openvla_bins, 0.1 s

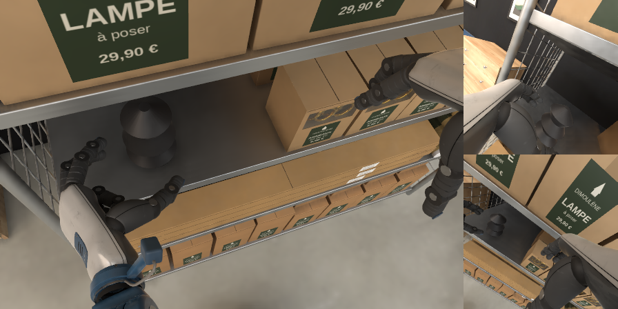R 217 -8 495, -10 45 89, -34 -85 40, 136, tips 21 -15 175, 30 148 177, 6 149 178, -18 150 173, -40 147 146. L -158 22 627, 29 -51 81, 92 38 -9, 120, tips 21 4 176, 33 -137 178, 9 -137 178, -14 -57 94, -30 -56 85. Camera 1747, 10 -45 -89

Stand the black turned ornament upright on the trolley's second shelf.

128 128 128 128 128 128 255 128 128 128 128 128 128 128 128 128 128 128 128 128 128 128 128 117 136 132 131 127 225 128 128 128 128 128 128 128 128 128 128 128 128 128 128 128
